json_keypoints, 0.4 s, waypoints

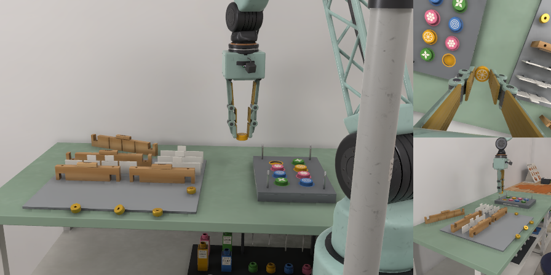R 565 -274 143, -1 0 -100, 70 71 -1, 34. Base. Camera -242 838 530, 62 -73 -29, -76 -65 0
{"arm": {"points": [566.2, -273.9, 263.3, 546.2, -293.2, 143.4, 584.3, -254.7, 143.1]}, "base": [0.0, 0.0, 0.000]}

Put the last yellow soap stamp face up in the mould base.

{"arm": {"points": [489.6, -344.9, 245.6, 472.2, -358.3, 125.6, 506.7, -331.7, 125.5]}, "base": [-0.1, -0.1, 0.000]}
